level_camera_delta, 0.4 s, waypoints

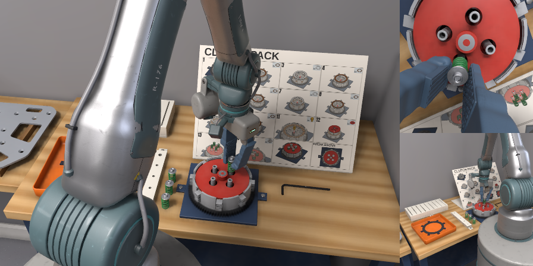R 75 661 697, 0 100 0, -61 0 80, 18. Camera 754, 0 64 77, 100 0 0

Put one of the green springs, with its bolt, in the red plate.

R500510499500500500497
